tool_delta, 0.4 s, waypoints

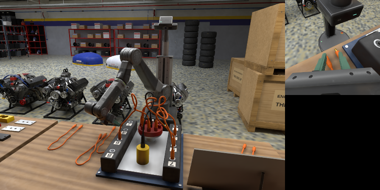R -169 529 1111, 46 69 56, 80 -6 -59, 35. Base. Camera 577, 0 29 96, 100 -1 0

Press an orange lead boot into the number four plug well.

R488521530500499499500 B500500500
